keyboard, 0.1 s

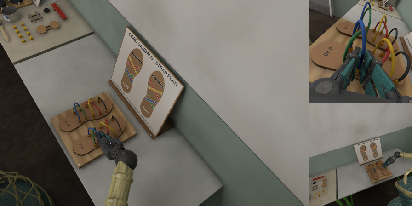R -151 1130 572, -54 50 67, 78 0 63, 10. Base. Camera 1206, 7 82 57, 100 -8 0

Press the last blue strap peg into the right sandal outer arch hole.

> x10
